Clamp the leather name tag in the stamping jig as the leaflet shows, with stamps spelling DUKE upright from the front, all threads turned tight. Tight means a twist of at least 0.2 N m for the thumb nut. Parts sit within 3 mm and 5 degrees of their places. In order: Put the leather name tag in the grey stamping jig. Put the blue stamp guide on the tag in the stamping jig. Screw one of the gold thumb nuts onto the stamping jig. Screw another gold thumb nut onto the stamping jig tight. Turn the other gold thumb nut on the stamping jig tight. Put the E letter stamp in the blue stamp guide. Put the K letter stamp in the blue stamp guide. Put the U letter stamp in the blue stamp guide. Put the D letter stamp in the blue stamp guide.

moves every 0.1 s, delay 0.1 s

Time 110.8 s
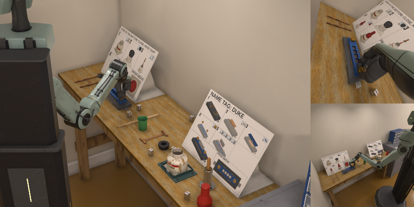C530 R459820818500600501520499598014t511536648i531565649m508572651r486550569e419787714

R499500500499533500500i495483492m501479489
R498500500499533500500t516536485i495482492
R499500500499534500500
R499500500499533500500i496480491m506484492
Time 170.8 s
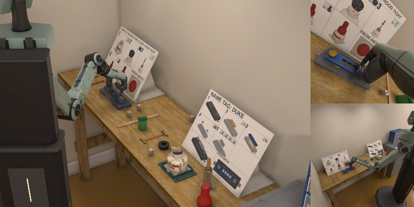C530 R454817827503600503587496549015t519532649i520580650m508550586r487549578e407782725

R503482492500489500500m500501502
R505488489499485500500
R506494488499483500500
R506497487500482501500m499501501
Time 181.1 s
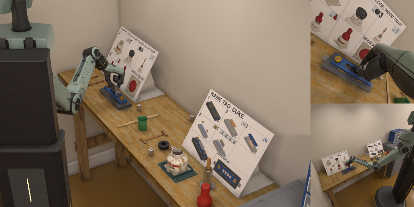C530 R451814832503600502586497550003t520542648i521573650m508554576r487552567e407779730

R500511500
R500506500
hold
hold
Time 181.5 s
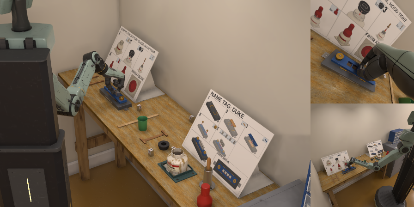C530 R451819832503600502586496550003t520541648i521573650m508554576r487552567e406779729

hold
Rt501508498i501492498
Rt500501500i500500501
Rt500499500i500501500
hold
Rt500499500i500500499
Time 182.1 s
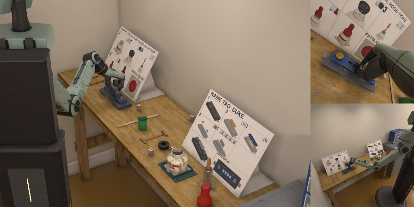C530 R451819832503600502586496550005t520540649i521575651m508554576r487552567e406780729

Rt500499500i500501500
Rt500495500i499505500m500500501r500500501
Rt500493500i499506500m500499506r500498505
Rt500495500i499503500m500499505r500497508
Rt500498500m500499509r500497508
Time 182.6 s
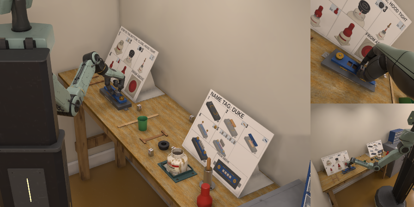C530 R451820832503600502586496550013t520534649i520580650m508553580r487550570e406780729

Rr500499507
Ri500499500m499500506
R500496500t500497500i500502500r500500503
R500491500m500500503
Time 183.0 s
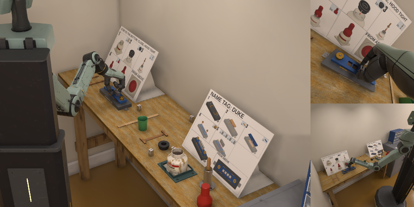C530 R451819832503600502586496550013t519533649i520580650m508552587r487549578e406780729

R501481499501500499500
R504469497
R513465492500500499500
R526470486501499498500
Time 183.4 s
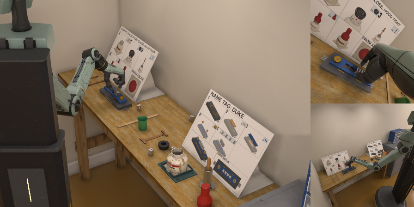C530 R452811831504600503586495550017t519531649i520582650m508552589r487548579e407779730

R536481480501498497500
R542492476501498497500
R544498475501499497500
R544500475502499498500
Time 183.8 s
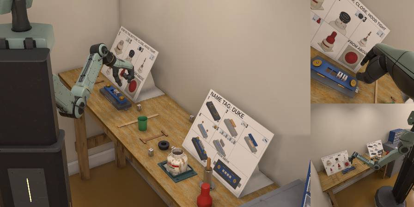C530 R469802822508600505585490552017t519530649i520582650m508552589r487548579e415782724

R544500475502499498500
R544501474501499497500
R544500475502499497500
R544500475502499497500
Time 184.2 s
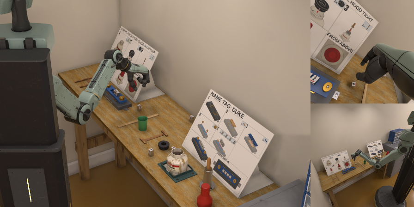C530 R489802811512599508583486553017t519530649i520582650m508552589r487548579e422784717

R544501474501499497500
R544502474501499497500
R544504475502498497500
R543507475502498497500
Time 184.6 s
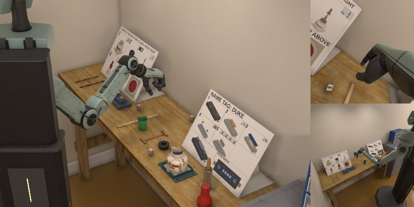C530 R510803800515598510582482555017t519530649i520582650m508552589r487548579e430784711

R543510475502499497500
R543513476502499497500
R541516476502499496500
R540518476502499496500
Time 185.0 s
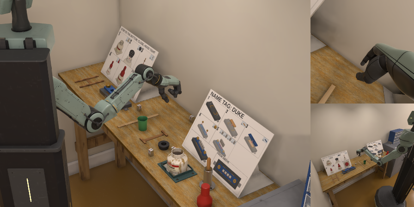C530 R529808790519597513579477556017t519530649i520582650m508552589r487548579e437784705

R538519478502499497500
R535518480502499497500
R527515484
R518510490501500499500
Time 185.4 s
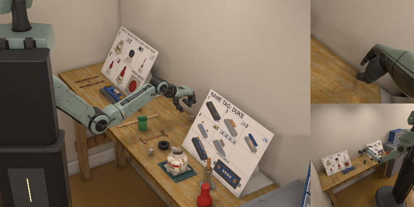C530 R544815781522596516577473557017t519530649i520582650m508552589r487548579e442782701

R509505495501500499500
hold
hold
hold
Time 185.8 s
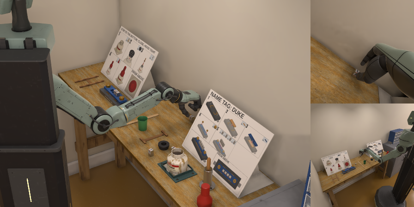C530 R549818778523596517577471557017t519530649i520582650m508552590r487548579e445781700

hold
hold
R501503501
R502508502
R501513502
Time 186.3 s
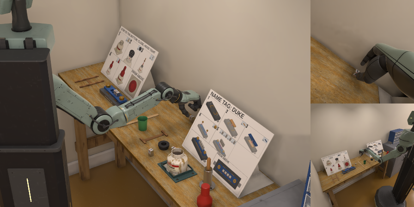C530 R550819779523596517577471557017t519530649i520582650m508552589r487548579e445781700

R500516501501500499500
R500514500
R500509499
R500504500
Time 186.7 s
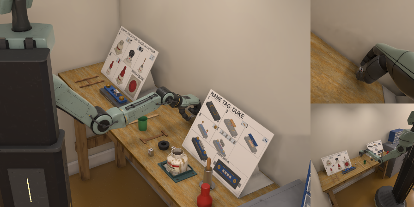C530 R550825779524596518577470557017t519530649i520582650m508552590r487548579e444781700

R500502500
hold
Rt500502500i500497500
Rt500506500i500494500
